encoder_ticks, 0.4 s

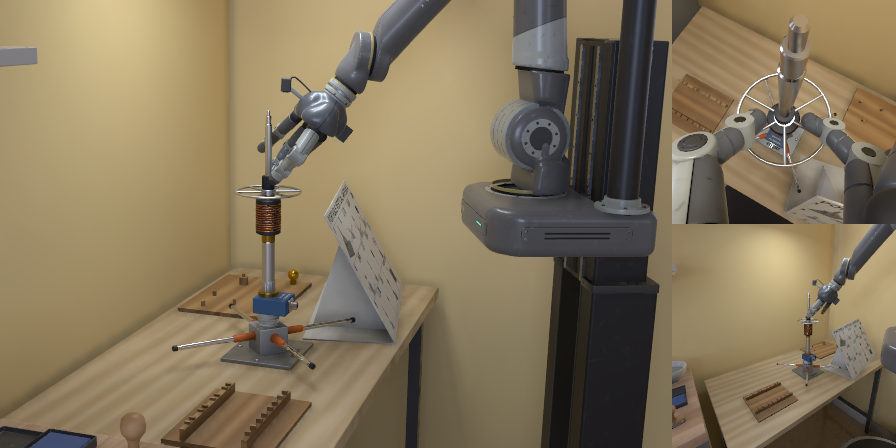R joints -3 -5 -23 142 57 19 3, 515 -97 367, 62 5 -78, 8 -100 0, 37, tips 0 -31 176, 30 125 157, 0 29 178, -30 123 158. Torso joints 787. Base. Camera 543 1617 656, -8 -97 -22, -100 8 2
2019,1987,1781,3660,2697,2259,2080,37,0,-31,176,30,125,157,0,29,178,-30,123,158,787,0,0,2048

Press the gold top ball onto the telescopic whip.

2118,1954,1778,3613,2351,2431,2204,37,0,-31,176,30,125,157,0,29,178,-30,124,158,787,0,0,2048
